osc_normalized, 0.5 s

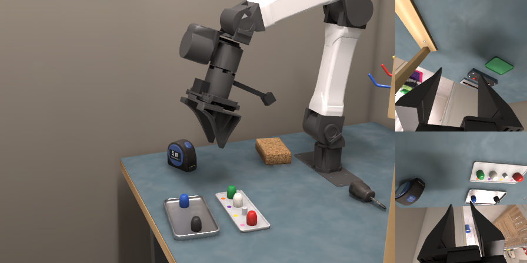R 337 -292 112, 37 9 -93, -24 97 0, 35. L 242 378 127, 38 -2 -92, -26 96 -13, 75. Camera 706 667 501, -30 -89 -34, -94 33 -2

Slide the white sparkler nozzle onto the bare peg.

[-0.100, 0.535, -0.242, -0.059, 0.175, 0.172, 0.10, 0.000, 0.000, 0.000, 0.000, 0.000, 0.000, -1.00]
